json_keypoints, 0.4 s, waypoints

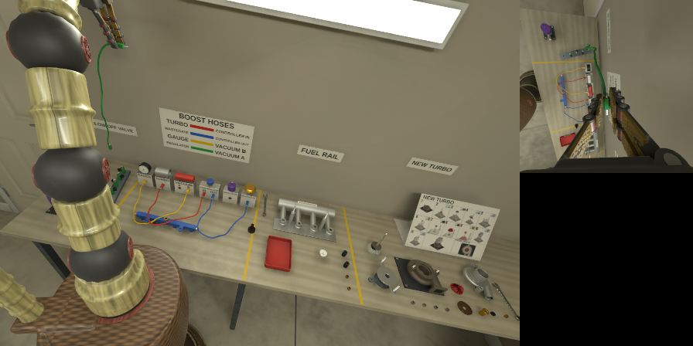R 664 123 1609, 34 -7 -94, 92 -20 35, 14. Base. Camera -298 -264 1867, 75 -16 -64, -9 -98 15
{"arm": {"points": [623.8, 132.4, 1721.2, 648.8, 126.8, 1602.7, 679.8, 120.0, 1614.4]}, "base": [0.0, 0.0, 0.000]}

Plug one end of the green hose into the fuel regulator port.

{"arm": {"points": [510.2, 160.7, 1721.0, 521.7, 158.7, 1601.2, 541.0, 154.4, 1604.7]}, "base": [0.1, 0.0, 0.000]}
